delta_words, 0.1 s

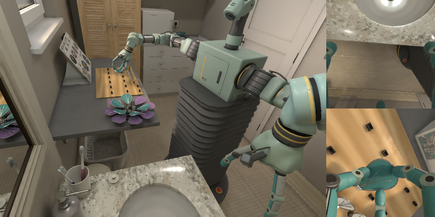R -280 532 1211, -44 89 -14, -68 -23 69, 42, tips 0 -28 146, 26 14 146, -26 14 146. L 262 368 244, 0 100 0, -79 0 61, 142, tips 0 82 147, 71 -41 147, -71 -41 147. Base. Camera 645, 5 58 81, 100 -9 0

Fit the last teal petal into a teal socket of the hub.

R right 2 up 42 near 32 tipnear 3 cw 12 tipright 5 close 15t500509497i486493495m514492494 L right 0 B500500500
